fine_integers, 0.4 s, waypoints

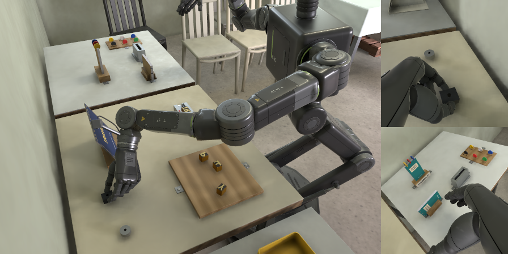R 366 -381 290, 40 63 -66, 68 -69 -25, 96, tips 15 -12 123, 21 106 124, 4 106 125, -13 107 122, -28 104 102. L 699 357 21, 53 19 -83, 33 -94 0, 11, tips 15 -28 124, 15 -63 125, 7 -44 67, -10 -40 59, -21 -40 54. Base. Camera 542 908 694, -11 -77 -63, -99 14 0
36639,-38135,28976,-23349,-8071,-8777,9600,1496,-1206,12306,2111,10565,12424,395,10633,12532,-1254,10669,12162,-2815,10436,10223,69890,35675,2099,-28732,-4929,-8757,1075,1468,-2766,12413,1531,-6303,12547,663,-4380,6714,-981,-4024,5946,-2108,-3951,5382,0,0,0

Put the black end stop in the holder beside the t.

36664,-38150,28958,-23349,-8076,-8789,9600,1492,-1200,12307,2113,10562,12425,393,10631,12533,-1256,10666,12164,-2816,10434,10224,69914,35731,3204,-28731,-4925,-8758,0,1574,-3969,12073,1697,-5220,12228,665,-4382,6364,-983,-4135,5730,-2112,-4062,5202,3,-1,1
